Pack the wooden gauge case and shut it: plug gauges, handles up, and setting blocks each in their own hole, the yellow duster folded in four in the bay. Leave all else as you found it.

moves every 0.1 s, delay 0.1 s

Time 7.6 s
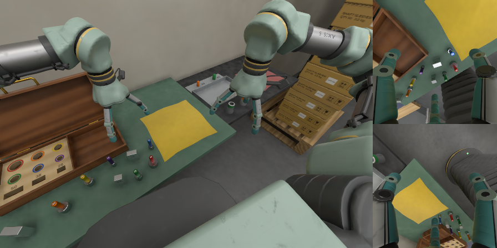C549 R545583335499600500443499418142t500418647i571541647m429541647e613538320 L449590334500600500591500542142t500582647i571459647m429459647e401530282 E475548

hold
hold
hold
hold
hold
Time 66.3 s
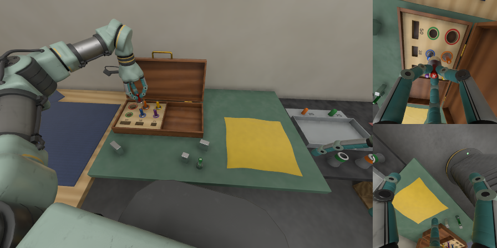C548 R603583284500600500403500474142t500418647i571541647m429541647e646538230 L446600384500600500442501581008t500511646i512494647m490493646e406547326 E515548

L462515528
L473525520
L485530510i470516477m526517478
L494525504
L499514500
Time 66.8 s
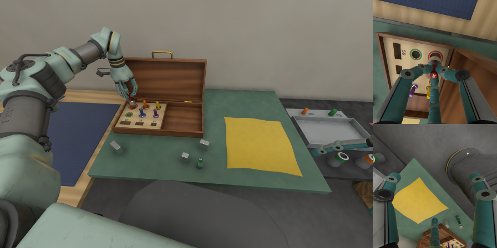C549 R603583284500600500403500474142t500418647i571541647m429541647e646538230 L432610395500600499441501581008t500511646i512494647m490493646e409550328 E515548

hold
hold
hold
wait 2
L501499498
hold
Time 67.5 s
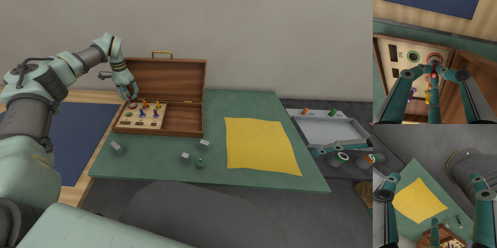C549 R603583284500600500403500474142t500418647i571541647m429541647e646538230 L432612395500600500441500581008t500511646i512494647m490493646e409553328 E515548

hold
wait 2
L500499498
L500501498
L500502498
L500502499
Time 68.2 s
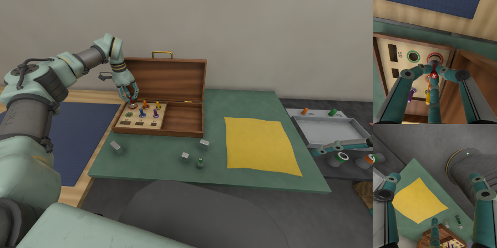C548 R603583284500600500403500474142t500418647i571541647m429541647e646538230 L433613395500600500441500581008t500511646i512494647m490493646e409553328 E515548

L500503499
L500504499
L500505498t501478487i470515477m527518478
L500505498
L500507498
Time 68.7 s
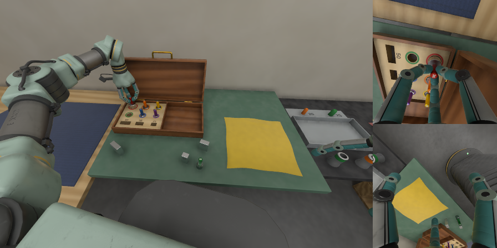C548 R603583284500600500403500474142t500418647i571541647m429541647e646539230 L432615395500600500441500581008t500511646i512494647m490494646e409554328 E515548

L500506499
L501505498
L501504498
L501504498
hold
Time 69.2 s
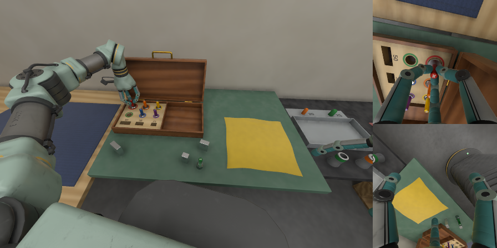C549 R603583284500600500403500474142t500418647i571541647m429541647e647538230 L433619395499600500441500581008t500511646i511494647m490494646e409556328 E515548

hold
hold
L500501498t501486493i481510488m517511488
Lt500498499i496502499m503502499
Lt500501500i501499500m499499500
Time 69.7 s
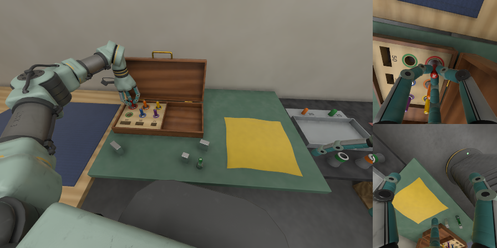C548 R603583284500600500403500474142t500418647i571541647m429541647e647538230 L432619395499600500441500581008t500511647i512494647m490494647e409557328 E515548

L501499498t500502500i502498500m498499500
L501490498t500503499i503498499m497498499
L503479496t500506499i505497499m495497499
L510467488t500513499i510494500m490494500
L519463478t500513499i508495500
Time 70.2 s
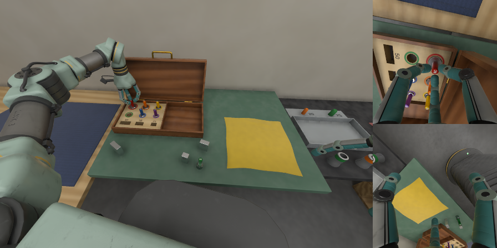C549 R603583284500600500403500474142t500418647i571541647m429541647e646538230 L433615394500600500441500581020t500518647i516491646m485491646e409555328 E515548

Re500501502 L530471468t500508500i505497500e488492493
L537482461t500501500
L542493457
L543497456
L544499456500500499500
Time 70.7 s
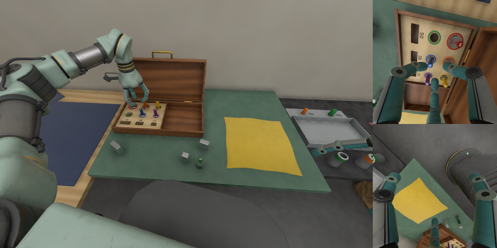C548 R603583284500600500403500474142t500418647i571541647m429541647e646539230 L448606379499600500441499581036t500527646i523487646m478487647e403551325 E515548

L543499456
L543499455
L543499455
L544499456
L544499456
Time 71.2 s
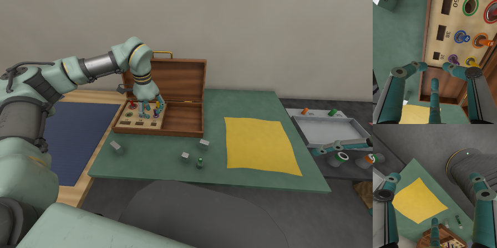C548 R603583284500600500403500474142t500418647i571541647m429541647e646539230 L468606360500600501441499581036t500527646i523487646m478487647e405554326 E515548

L543499456
L543498456
L543499456
L543499456
L543499456
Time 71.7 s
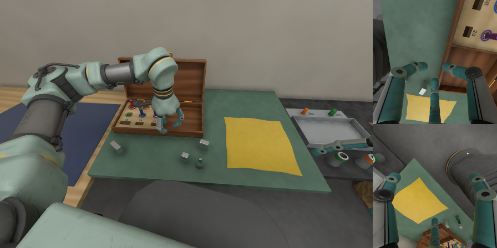C548 R603583284500600500403500474142t500418647i571541647m429541647e646539230 L488606340500600501441499581036t500527646i523487646m478487647e417556332 E515548

L542498456
L542499456
L542500456
L540505459
L535509463
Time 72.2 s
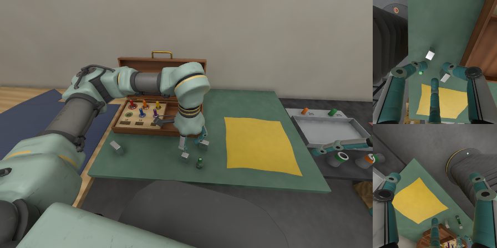C548 R603583284500600500403500474142t500418647i571541647m429541647e646539230 L507606321500600500441499581036t500527646i523487646m478487647e438560338 E515548

L524515474
L513516484
L504512494
hold
hold
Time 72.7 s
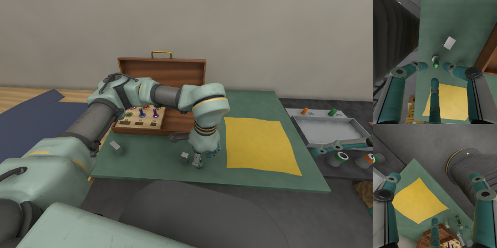C548 R603583284499600500403499474142t500418647i571541647m429541647e646538230 L516612312500600500441500581036t500526646i523487646m478487647e452565338 E515548

hold
hold
L499499499
hold
L498499500
hold
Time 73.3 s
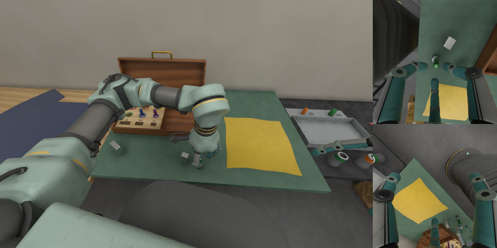C548 R603583284499600500403499474142t500418647i571541647m429541647e646539230 L516612312500600500441500581036t500526646i523487646m478487647e452566338 E515548

L498499500
hold
hold
L498508500
L497517502
L497522502
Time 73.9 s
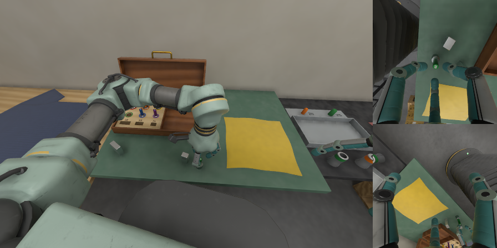C548 R603583284499600500403499474142t500418647i571541647m429541647e646539230 L516613312500600500441500581036t500526646i523487646m478487647e452566338 E515548

L498520501
L498513499
hold
hold
hold
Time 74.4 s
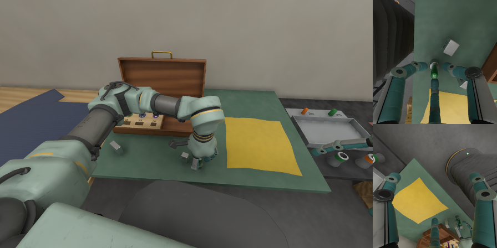C548 R603583284499600500403499474142t500418647i571541647m429541647e646539230 L515621313500600500441500581036t500526646i523487646m478487647e450571337 E515548

L499500500t500497500i497502500m504502500
Lt500496500i496502500m504503500
Li496502500m504503500
L499499499t500496501i496502500m504503500
Lt500496501i496502500m505502500
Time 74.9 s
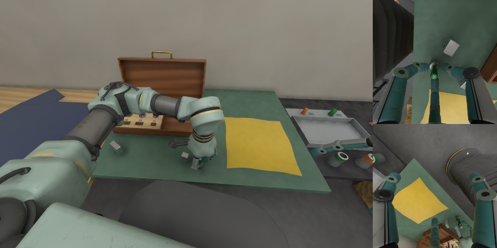C548 R603583284499600500403499474142t500418647i571541647m429541647e646539230 L515621313500600500441500581028t500523646i519489646m481489647e450571337 E515548

Lt500496500i496502500m505502500
L499499499t500494500i496502500m505503500
Lt500494500i496502500m505503500
Lt500495500i496503500m505503500
Lt500495500i496503500m505503500
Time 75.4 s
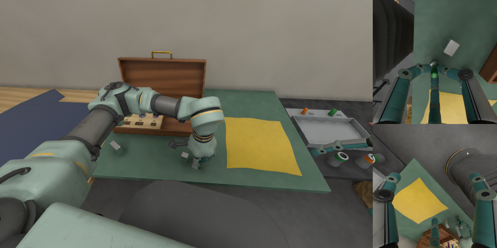C548 R603583284499600500403499474142t500418647i571541647m429541647e646539230 L515621313500600500441500581014t500515647i514492647m488493647e450572337 E515548

Lt500494500i499500500m501500500
Lt500491496i489506494m511507493
Lt500484490i479512485m522513484
L499498499t500482487i475515481m526516479
L499488499t500485491i480512486m521513485
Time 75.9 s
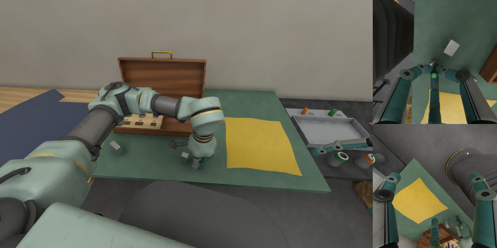C548 R603583284499600500403499474142t500418647i571541647m429541647e646539230 L515621313500600500441500581009t500511646i512493646m490494647e450572337 E515548

L499475499i480511487
L497459501m520512486
L493449504
L481452513t500483490i478512485m523513484e480469503
L468463523t500481489i475514483m526515481
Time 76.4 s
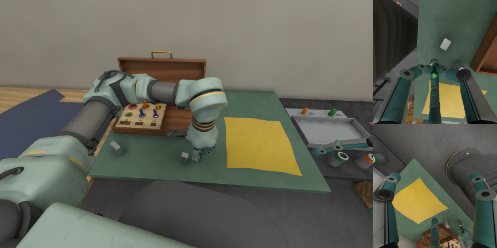C548 R603583284499600500403499474142t500418647i571541647m429541647e646539230 L514607314500600500441500581008t500512646i512493646m490494646e450563338 E515548

L456479532t500479487i473515480m528516478
L451490537
L449497539
L449499539
L450499539
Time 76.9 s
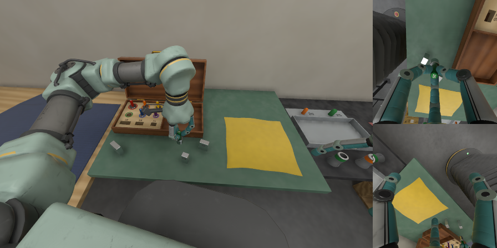C548 R603583284500600500403500474142t500418647i571541647m429541647e646539230 L495600329500600500441500581008t500511646i512494646m490494646e429555336 E515548

L450498538
L450498538
L449499538
L449499539
L449499538
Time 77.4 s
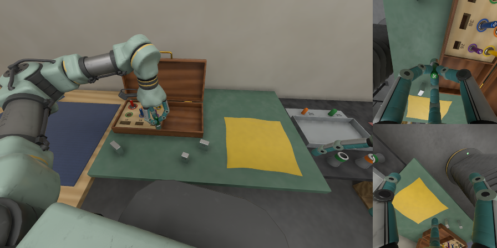C548 R603583284499600500403499474142t500418647i571541647m429541647e646539230 L472600347500600500441500581008t500511646i512494646m490494646e407552328 E515548

L450498538
L450498538
L450498539
L450499538
L451501537i472514480
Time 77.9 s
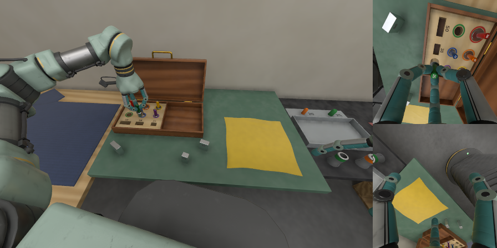C548 R603583284500600500403500474142t500418647i571541647m429541647e646539230 L450600365501600500441501581008t500511646i512494646m490494646e397550320 E515548

L453505535
L461516529
L472526521
L485530511
L494525504
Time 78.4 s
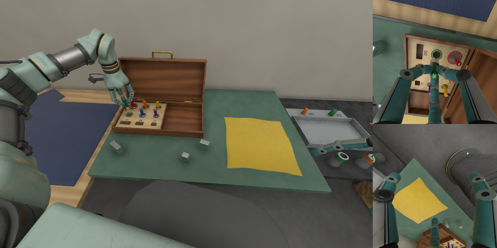C548 R603583284500600500403500474142t500418647i571541647m429541647e647539230 L432607379501600500441501581008t500511646i511494646m490494646e395551319 E515548

L499515500
hold
hold
L500498499
hold
hold
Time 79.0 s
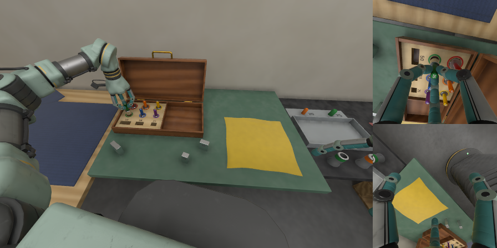C548 R603583284500600500403500474142t500418647i571541647m429541647e646539230 L431613380500600500441500581008t500511646i511494646m490494646e395554319 E515548

L500498499
hold
L501497499
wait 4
L499500498
L498503498
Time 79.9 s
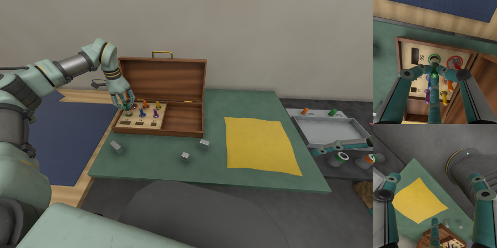C548 R603583284500600500403500474142t500418647i571541647m429541647e646539230 L432612380500600500441500581008t500511646i511494646m490494646e395554319 E515548

L498505498i472513480
L499505498
L499505499
L500505499
L500505499
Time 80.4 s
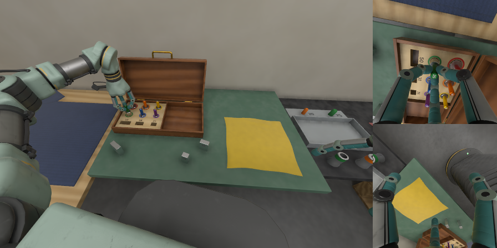C548 R603583284500600500403500474142t500418647i571541647m429541647e647539230 L431615380500600500441500581008t500511646i511493646m490494646e394555319 E515548

L500505498
L500505498
L500505499
L500505499
hold
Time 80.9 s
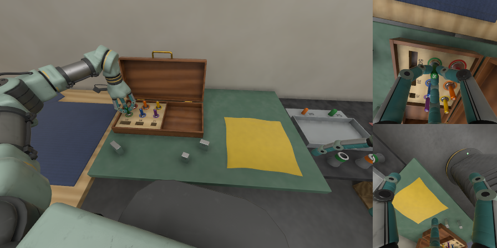C548 R603583284500600500403500474142t500418647i571541647m429541647e647539230 L431618380500600500441500581008t500511646i511493646m490494646e395557319 E515548

hold
L500499499
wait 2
L500499499t500482489i475511483m524514482
Lt500492496i489505494m511506494
Lt500501500i501500500m499500500
L500496499t500502500i502499500m499499500
L500488498500501500500t500503500i502499500m498499500
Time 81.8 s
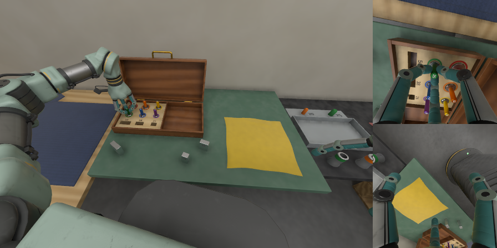C548 R603583284500600500403500474142t500418647i571541647m429541647e647539230 L431619380500600500441500581011t500513646i513493646m488493647e395558319 E515548

L500477495500503500500t500503499i503498499m497498499
L499468486500509500500t500511500i509495500m490494499
L499464475500517500500t500518501i516491501m484491500
L499471465500524500500t500517501i514492501m485491501
L499482459499528500500
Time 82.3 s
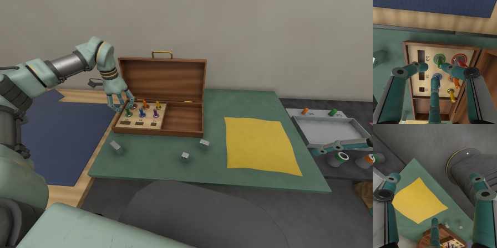C548 R603583284500600500403500474142t500418647i571541647m429541647e646539230 L431608374500600500453500588039t500528647i524486647m477486646e392553316 E515548

L499492457499530500500
L498497457499530500500m498499500
L499498457500531500500
L499499457499530500500
L499499456499531500500
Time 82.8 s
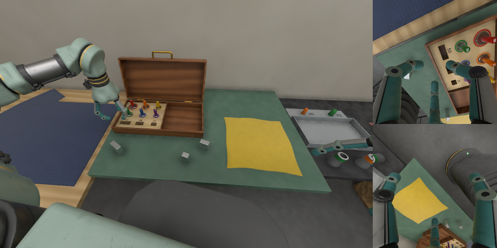C548 R603583284500600500403500474142t500418647i571541647m429541647e647539230 L431605356500600501498499600053t500535647i530483647m470482647e382550306 E515548

L499499457499530500500
L499500457500530500500
L499503458500530499500
L499511460499528499500
L499519464499525500500
